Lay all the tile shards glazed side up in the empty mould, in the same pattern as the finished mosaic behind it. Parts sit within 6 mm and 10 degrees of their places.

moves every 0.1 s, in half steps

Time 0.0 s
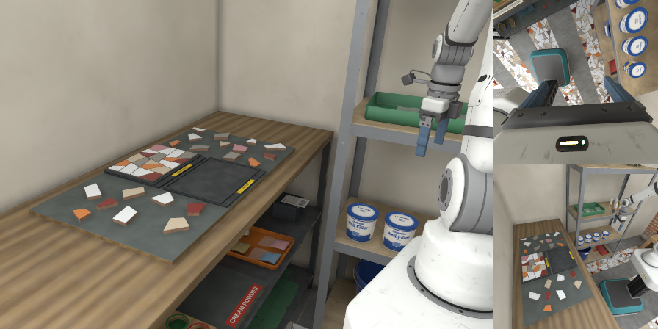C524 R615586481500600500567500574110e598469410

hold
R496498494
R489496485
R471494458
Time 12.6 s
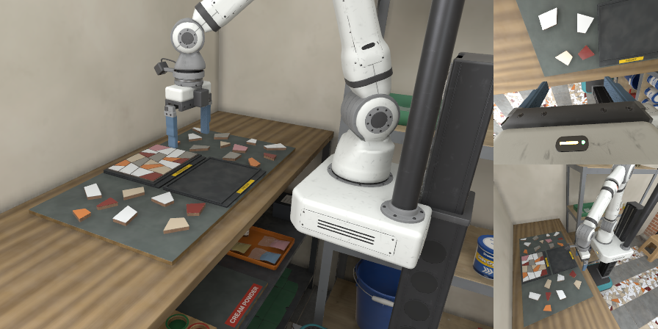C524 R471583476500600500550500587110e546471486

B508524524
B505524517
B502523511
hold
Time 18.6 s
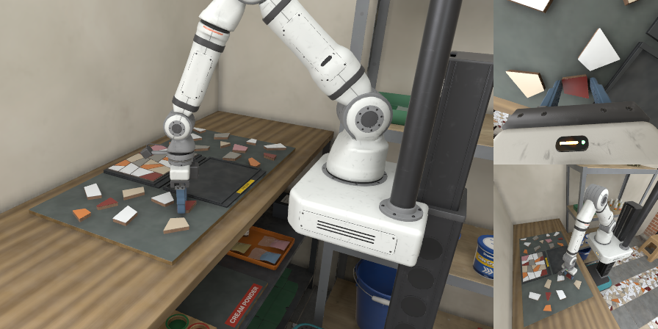C524 R462638491501600500491500600051e503495491

hold
hold
R501498498500500500492
hold
R500492500
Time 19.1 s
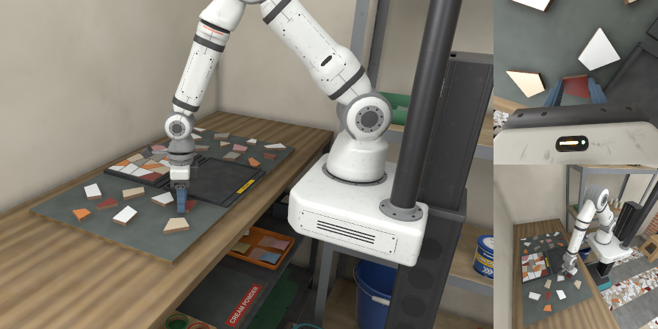C524 R462637491501600500491500600048e503495491

R502484501500498500504
R505472504500486500500
R511468506500468500500
R519470512500442500500
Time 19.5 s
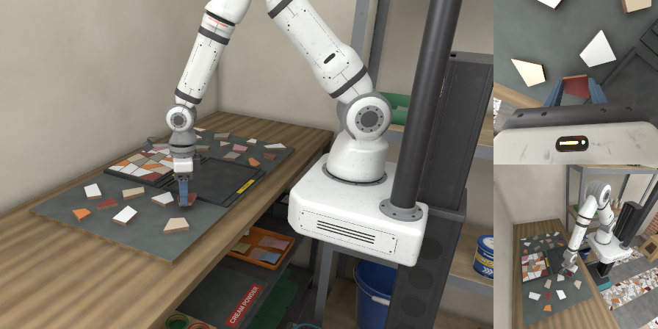C524 R464632492500600500475500597048e507492491

R528478516500420500500
R533488520500408500500
R533496520500402500500
R531500521500400500500
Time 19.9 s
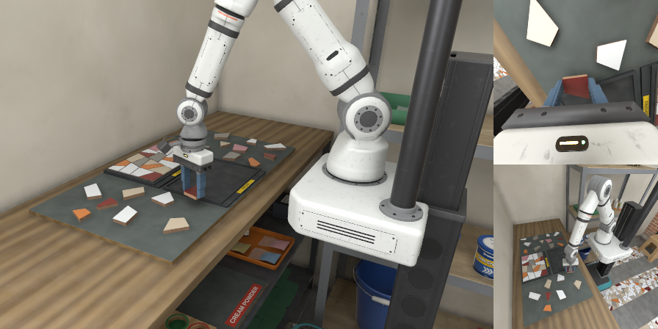C524 R470630496500600499420501560048e512488494

R531500521500400500500
R533500520500400500500
R533498520502400501500
R534500521502400501500
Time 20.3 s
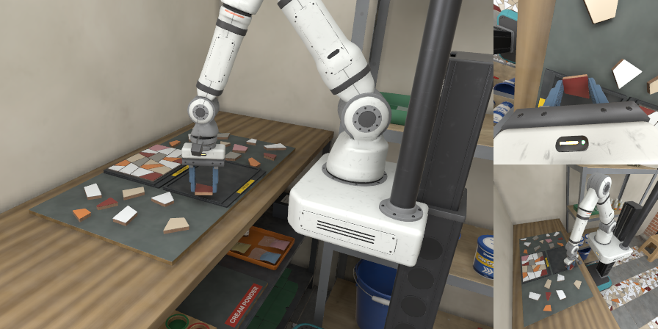C524 R477630501500600500400500492048e514486497

R533500520500400500500
R533502520501402498500
R531504519501404498500
R525506517500418500500
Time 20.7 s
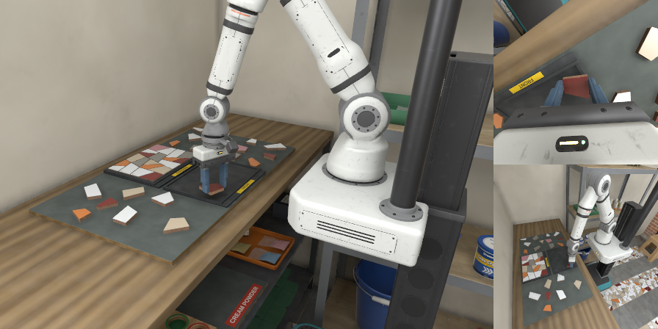C524 R484630505501600500429501429048e516485499

R522508514500434500500
R514506508500458500500
R508504503500478500500
R502502501500490500500
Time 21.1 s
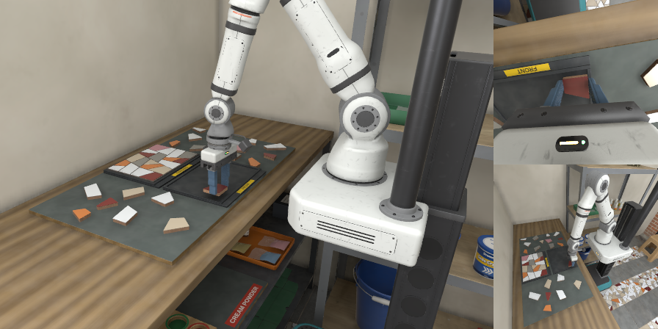C524 R486632506501600500451500413048e516485501

hold
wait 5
R503502500
R504508498
R504516498499500502500
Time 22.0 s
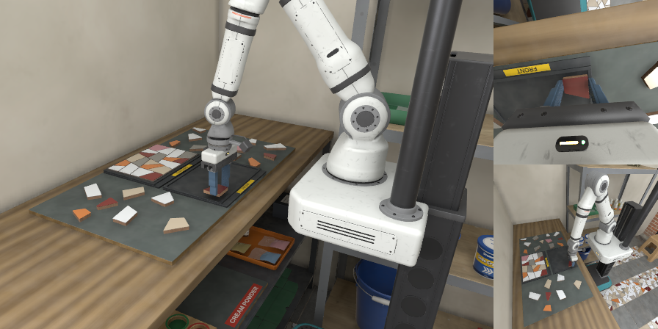C524 R487633506501600500451500413048e516486501

R501520498
R502516501
R499508502
hold
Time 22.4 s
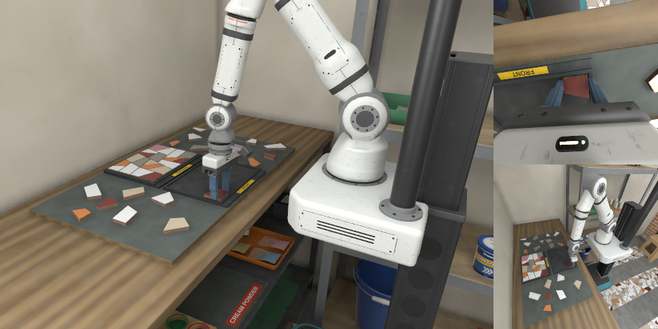C524 R487636506500600499451499413048e513488502

hold
hold
R501500498500500500510
R501500498500500500505
hold
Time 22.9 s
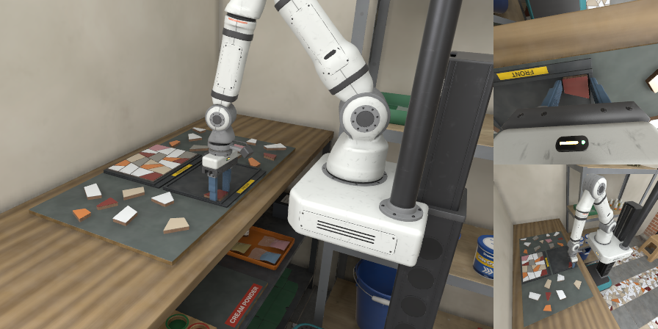C524 R487636506500600499451499413054e513488502

hold
hold
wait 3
R500492500
R497482500
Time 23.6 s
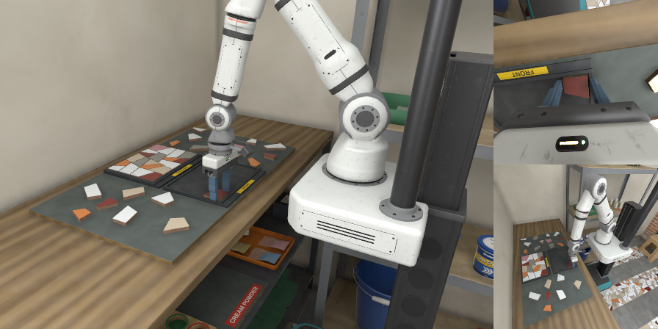C524 R487635506500600499451499413053e513487502

R487474500500504500500
R469468501502510501500
R438472503500520500500
R409478504500530500515
